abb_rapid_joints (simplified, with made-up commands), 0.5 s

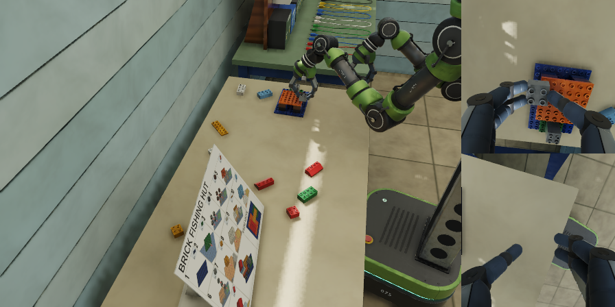R joints -7 -10 138 18 -92 157, 402 -149 863, 0 0 -100, -81 -59 0, 45, tips 0 -31 145, 12 31 146, -12 31 146. L joints -27 20 97 -25 -88 -142, 574 21 836, -4 0 -100, 96 29 -4, 26, tips 0 21 144, 12 -22 146, -12 -22 146. Torso joints 540. Base. Camera 88 1280 1724, 42 -61 -67, -84 -54 -4
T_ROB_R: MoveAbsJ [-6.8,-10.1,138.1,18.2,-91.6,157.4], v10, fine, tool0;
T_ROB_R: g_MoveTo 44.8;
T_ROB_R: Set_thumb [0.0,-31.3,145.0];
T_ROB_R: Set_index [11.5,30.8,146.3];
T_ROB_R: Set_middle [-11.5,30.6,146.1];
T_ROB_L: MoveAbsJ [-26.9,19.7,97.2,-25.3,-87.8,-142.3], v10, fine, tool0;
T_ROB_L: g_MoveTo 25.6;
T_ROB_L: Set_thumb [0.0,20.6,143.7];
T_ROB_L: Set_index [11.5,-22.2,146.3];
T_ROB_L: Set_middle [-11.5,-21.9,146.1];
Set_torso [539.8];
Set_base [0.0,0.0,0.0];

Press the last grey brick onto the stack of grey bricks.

T_ROB_R: MoveAbsJ [-6.8,-10.2,138.2,18.2,-91.6,157.4], v10, fine, tool0;
T_ROB_R: g_MoveTo 44.9;
T_ROB_R: Set_thumb [0.0,-30.7,144.5];
T_ROB_R: Set_index [11.5,30.1,146.3];
T_ROB_R: Set_middle [-11.5,30.2,146.0];
T_ROB_L: MoveAbsJ [-31.9,38.0,67.7,-26.8,-79.1,-134.3], v300, fine, tool0;
T_ROB_L: g_MoveTo 11.0;
T_ROB_L: Set_thumb [0.0,1.0,135.9];
T_ROB_L: Set_index [11.5,-4.4,140.7];
T_ROB_L: Set_middle [-11.5,-4.0,140.1];
